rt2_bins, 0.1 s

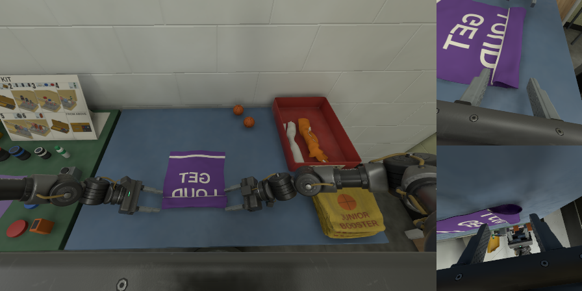R 351 -39 838, -3 84 -54, -100 -3 0, 62. L 346 229 838, 2 -84 -54, -100 -2 0, 58. Base. Head 0 54. Camera 123 0 1510, 58 0 -81, 0 -100 0

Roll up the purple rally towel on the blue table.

0 128 131 124 127 128 128 112 129 126 124 129 128 128 114 128 128 128 128 128
